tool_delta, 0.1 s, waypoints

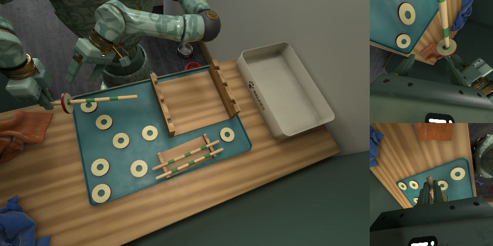R -348 539 239, 4 97 -25, -16 25 95, 10. L -263 527 328, -55 65 -53, -37 -75 -55, 80. Base. Camera 1527, 11 93 34, 99 -12 0

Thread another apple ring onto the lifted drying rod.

R500499499500500499490 L487477516508505527500 B500500500
